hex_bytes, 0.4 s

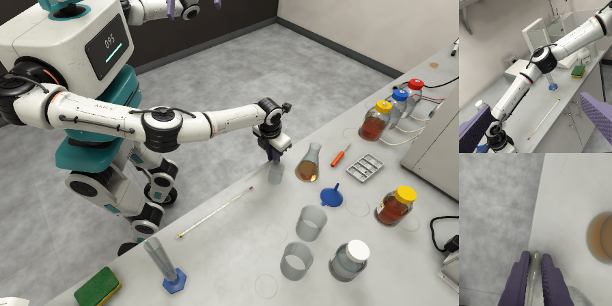R 141 730 605, 17 97 14, 63 0 -78, 18. L -106 281 771, -1 43 -90, -97 23 12, 128. Camera 747, -2 75 66, 100 2 0

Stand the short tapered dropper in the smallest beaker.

800800800800800800EC2800800800800800800000
